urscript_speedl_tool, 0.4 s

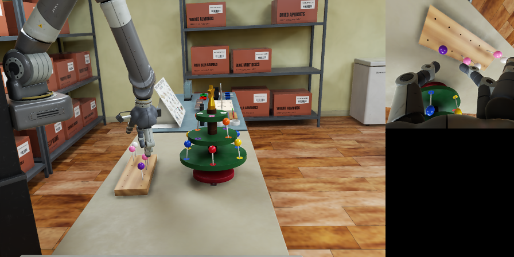R -202 424 1209, -8 98 19, -40 -20 89, 46, tips 0 -36 176, 30 124 157, 0 34 178, -30 125 157. Base. Camera 580, -1 28 96, 100 4 0

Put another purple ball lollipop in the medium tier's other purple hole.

speedl(in_tool([0.054, -0.030, 0.057, 0.01, 0.07, -0.42]), a=5)
rq_move(177)
set_thumb([0.000, 0.000, 0.000])
set_index([0.000, 0.000, 0.000])
set_middle([0.000, 0.000, 0.000])
set_ring([0.000, 0.000, 0.000])
set_base([0.000, 0.000, 0.000])
